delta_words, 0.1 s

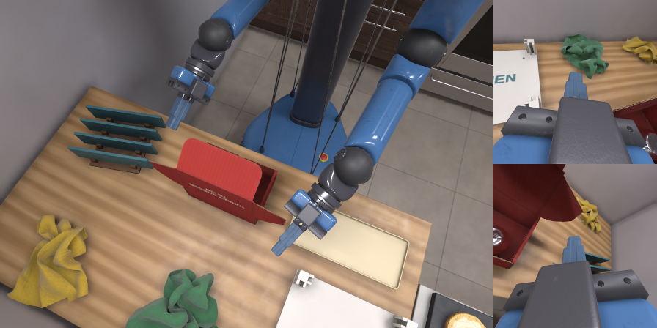R -182 620 353, -47 41 -78, -68 -73 2, 0. L 58 640 69, -65 38 -66, -72 0 70, 0. Base. Camera 1675, -1 93 37, 100 1 0

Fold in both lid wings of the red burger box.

R left 17 down 5 near 2 tipaway 1 tipright 9 open 1 L right 0 B500500500
